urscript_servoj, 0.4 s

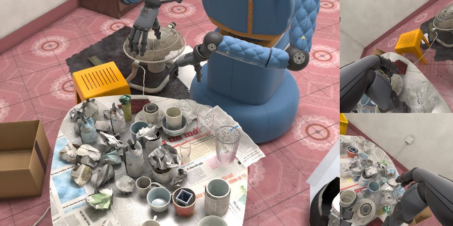R joints 66 35 -45 130 30 -106 58, 574 -163 363, 0 0 -100, 100 0 0, 96, tips 17 -13 122, 29 106 124, 6 107 125, -18 107 121. L joints 54 15 -62 105 41 -69 -8, 480 -59 191, 0 1 -100, -25 97 1, 80, tips 17 2 123, 28 -95 124, 6 -95 125, -17 -96 121. Torso joints 80. Camera 1549 602 1160, -60 -42 -68, -55 83 -3
servoj([1.1444, 0.6109, -0.7848, 2.2674, 0.5249, -1.8497, 1.0043]) # right
rq_move(0) # right
set_thumb([0.017, -0.013, 0.122]) # right
set_index([0.029, 0.106, 0.124]) # right
set_middle([0.006, 0.107, 0.125]) # right
set_ring([-0.018, 0.107, 0.121]) # right
servoj([0.9415, 0.2679, -1.0896, 1.8326, 0.7210, -1.1964, -0.1438]) # left
rq_move(42) # left
set_thumb([0.017, 0.002, 0.123]) # left
set_index([0.028, -0.095, 0.124]) # left
set_middle([0.006, -0.095, 0.125]) # left
set_ring([-0.017, -0.096, 0.121]) # left
set_torso([0.080])

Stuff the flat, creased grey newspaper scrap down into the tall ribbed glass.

servoj([0.9491, 0.2236, -1.1721, 1.5614, 0.8965, -1.0138, -0.5166]) # left
set_middle([0.006, -0.094, 0.125]) # left
